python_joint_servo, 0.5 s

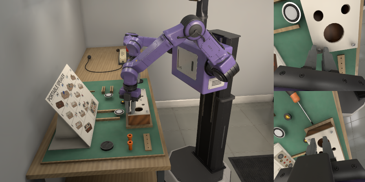R joints 95 46 98 122 -39 -122 -119, 394 -119 154, 1 0 -100, -85 53 -1, 19. L joints 145 -4 17 95 7 -56 83, 525 115 106, 4 -2 -100, -73 68 -4, 18. Torso joints 690. Base. Camera 871 1084 732, -33 -83 -45, -92 39 -4
right.servo_j([1.657, 0.805, 1.718, 2.137, -0.688, -2.121, -2.074])
right.gripper.move(0.019)
left.servo_j([2.528, -0.070, 0.295, 1.661, 0.125, -0.973, 1.448])
left.gripper.move(0.018)
torso.move(0.690)
base.move(0.000, 0.000, 0.000)

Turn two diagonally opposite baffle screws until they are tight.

right.servo_j([1.499, 0.755, 1.747, 2.236, -0.813, -2.110, -2.401])
left.servo_j([2.555, -0.178, 0.209, 1.660, 0.320, -0.969, 1.896])
